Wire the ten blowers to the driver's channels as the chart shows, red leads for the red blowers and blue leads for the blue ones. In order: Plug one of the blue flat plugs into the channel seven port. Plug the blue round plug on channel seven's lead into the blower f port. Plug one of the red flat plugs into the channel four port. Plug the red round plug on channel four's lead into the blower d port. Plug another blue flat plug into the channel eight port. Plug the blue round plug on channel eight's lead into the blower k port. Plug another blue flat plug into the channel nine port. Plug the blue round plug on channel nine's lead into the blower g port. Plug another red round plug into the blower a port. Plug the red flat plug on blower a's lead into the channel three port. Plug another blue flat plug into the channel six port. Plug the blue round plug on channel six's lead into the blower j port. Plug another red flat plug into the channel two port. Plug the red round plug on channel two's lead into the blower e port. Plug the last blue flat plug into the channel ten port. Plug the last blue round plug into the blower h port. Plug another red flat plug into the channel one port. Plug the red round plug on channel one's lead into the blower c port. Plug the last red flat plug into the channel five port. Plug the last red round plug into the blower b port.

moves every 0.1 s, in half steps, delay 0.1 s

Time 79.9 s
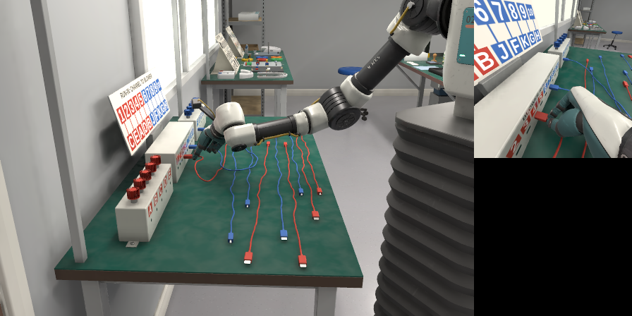C521 R468615564444583503507501600000t514542624i517552626m506545564r489543557l478541551e575572539

Rt500489500i499511499m500500506
Rt500493500i499509499m500501503r500500502l500500502
Rt500498500i500503499m500500502l500500502
Ri500500501m500500502r500500502
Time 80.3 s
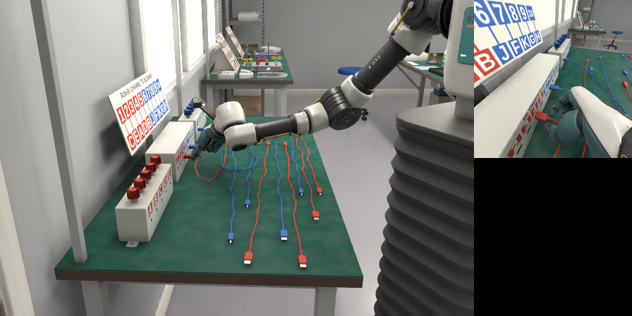C521 R468615564443582503507501600008t515530624i515563625m506544572r490540562l479539556e575572539

Rt500501500i500498501r500500502l500500502
Rr500500502
Rr500500502
Rl501500501
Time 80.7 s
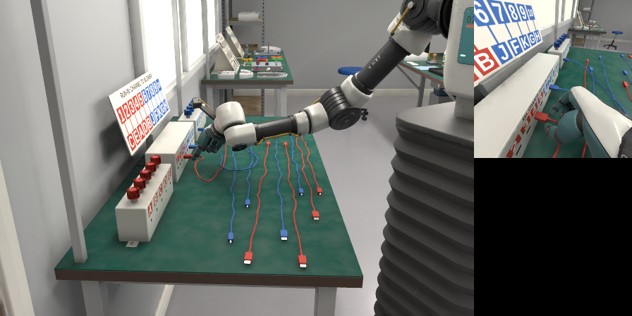C521 R468615564443582503507501600007t515531624i515562626m506544574r490540565l478539559e575572539

hold
R504490498
R507480498
R512464502501498498500
R516450506501494496500
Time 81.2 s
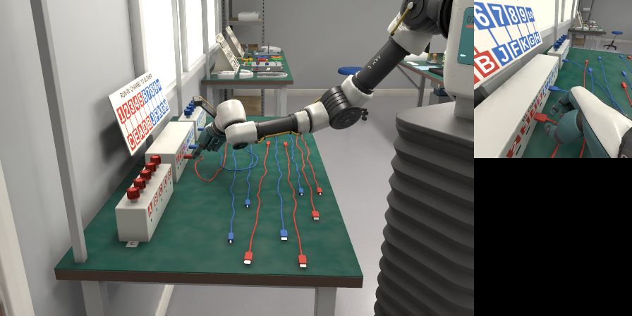C521 R469613564444582503507501600007t515531624i515562626m506544574r490540566l479539559e576572540

R518448513501486490500t500498500i500502500
R518454523500478484500
R514466527501472480500
R510478529501470477500
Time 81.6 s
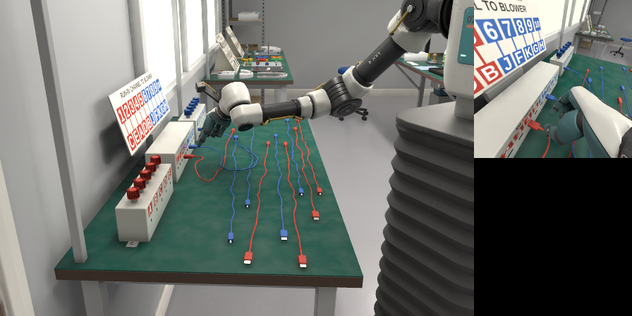C521 R473603568451587498495500600009t515529624i516564626m506544574r490540566l479539559e579567551

R508484530504470477500
R507488529505470478500
R507492529506470477500
R505494528508470478500
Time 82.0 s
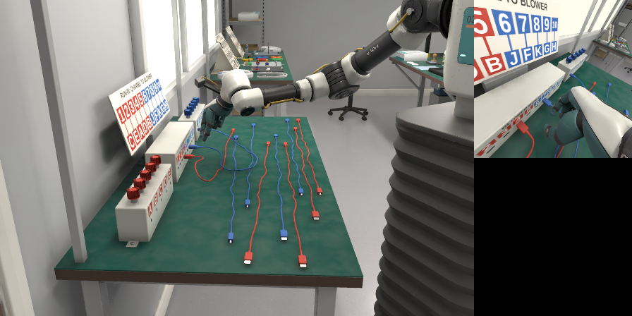C521 R475601574467594491472500596010t515529624i516564626m506544574r490540566l479539559e579556563

R504494529508470478500
R504494529509470479500
R505492528511470481500
R508494528513468482500
